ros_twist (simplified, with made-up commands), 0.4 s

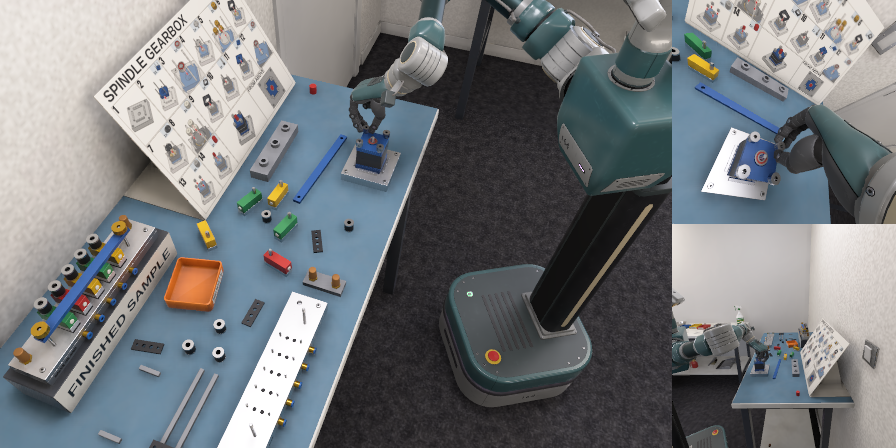R 491 -178 105, -1 1 -100, 75 -66 -2, 7, tips 15 36 124, 24 58 125, 7 58 125, -10 41 57, -22 41 52. Base. Camera 714 698 915, -11 -60 -79, -99 17 0

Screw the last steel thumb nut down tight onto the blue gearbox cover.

twist: {linear: {x: 0.002, y: -0.002, z: -0.001}, angular: {x: -0.02, y: 0.02, z: -2.06}}
gripper: {position: 0.000}
thumb: {thumb_x: 0.000, thumb_y: 0.000, thumb_z: 0.000}
index: {index_x: 0.000, index_y: 0.000, index_z: 0.000}
middle: {middle_x: 0.000, middle_y: 0.000, middle_z: 0.000}
ring: {ring_x: 0.000, ring_y: 0.000, ring_z: 0.000}
little: {little_x: -0.001, little_y: 0.002, little_z: -0.002}
cmd_vel: {linear: {x: 0.000, y: 0.000}, angular: {z: 0.000}}
